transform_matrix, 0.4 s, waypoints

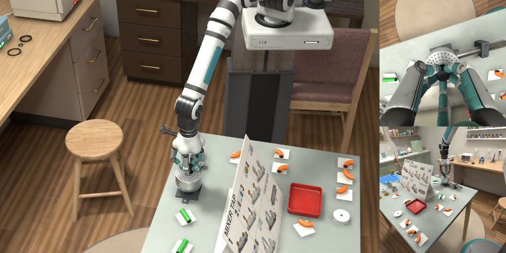R 582 -321 125, 0 0 -100, -10 100 0, 23, tips 0 -20 146, 18 -7 146, 12 15 146, -10 16 147, -18 -6 147. Base. Camera 1908 -345 1419, -76 2 -65, 2 100 0
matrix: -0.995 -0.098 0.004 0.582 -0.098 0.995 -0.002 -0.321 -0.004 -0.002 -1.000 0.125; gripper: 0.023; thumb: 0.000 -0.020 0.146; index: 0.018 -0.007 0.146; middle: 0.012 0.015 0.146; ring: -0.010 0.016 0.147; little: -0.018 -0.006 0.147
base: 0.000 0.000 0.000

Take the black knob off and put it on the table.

matrix: -0.749 -0.662 0.003 0.582 -0.662 0.749 -0.004 -0.320 0.001 -0.005 -1.000 0.126; gripper: 0.008; thumb: 0.000 -0.013 0.143; index: 0.009 -0.004 0.142; middle: 0.007 0.008 0.142; ring: -0.004 0.007 0.142; little: -0.008 -0.002 0.141
